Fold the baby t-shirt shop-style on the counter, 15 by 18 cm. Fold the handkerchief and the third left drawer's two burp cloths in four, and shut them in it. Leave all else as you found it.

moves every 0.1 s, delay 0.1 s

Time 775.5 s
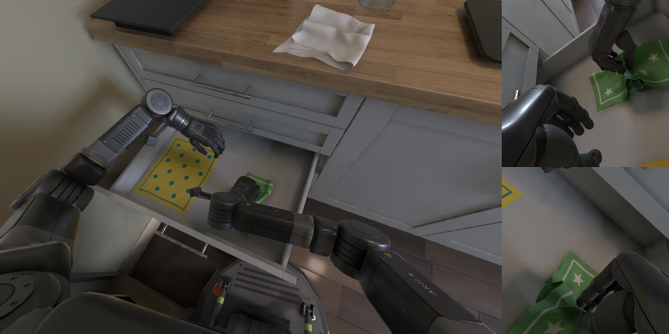C562 R481656305500600501540499592001t511534625i518549625m504551626r488548622l472549609e547610259 L453635337500600499403500524026t515474624i521433626m504433625r487432622l473430609e389587282 E514546

hold
hold
R500495499
R500489499
R500482499
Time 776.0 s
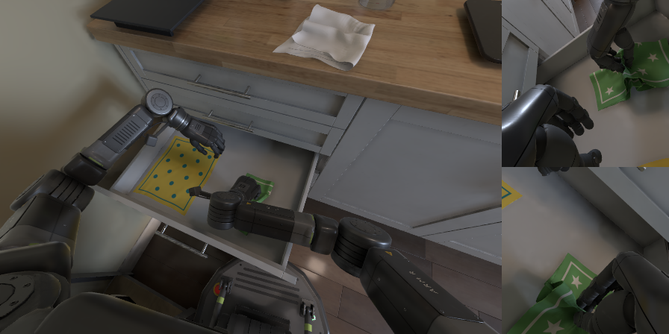C562 R481654305500600501540499592001t511534625i518549625m504551626r488548622l472549609e547610259 L453635336500600499403500524026t515474624i521433626m504433625r487432622l473430609e389587282 E514546

R501478499e501490512
R501474499499500500500e503485517
R501471500e502484517
R501470499e501484516
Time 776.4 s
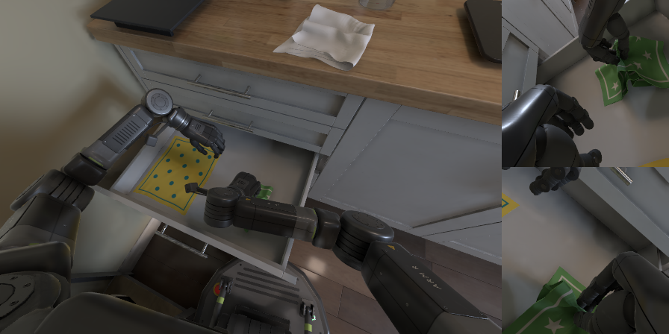C562 R481646305500600500540500592001t511534625i518549625m504551626r488548622l472549609e548605264 L453635337500600499403500524026t515474624i521433626m504433625r487432622l473430609e389587282 E514546

R501470499e501482518
R501472499e501480518
R500474499e501479517
R501479499e501482514
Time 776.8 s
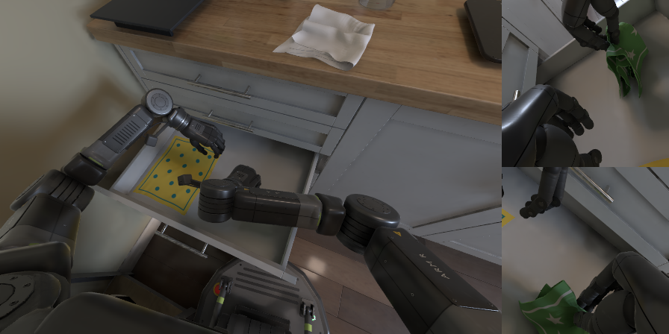C562 R481636305500600500540500592001t511534625i518549625m504551626r488548622l472549609e548600269 L453635336500600499403500524026t515474624i521433626m504433625r487432622l473430609e389587282 E514546

R501485499e501487510
Re500493506
hold
hold
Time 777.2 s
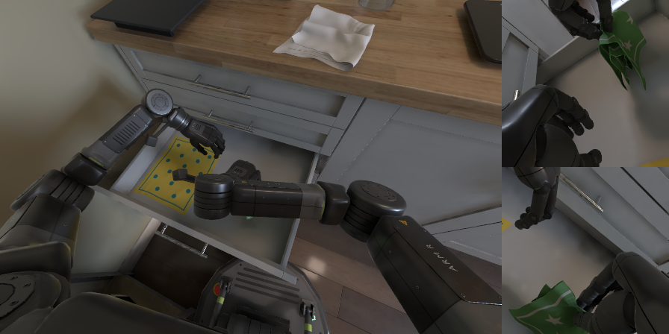C562 R481630305500600500540500592001t511534625i518549625m504551626r488548622l472549609e549594274 L453635336500600499403500524026t515474624i521433626m504433625r487432622l473430609e389587282 E514546

hold
hold
hold
R501498499
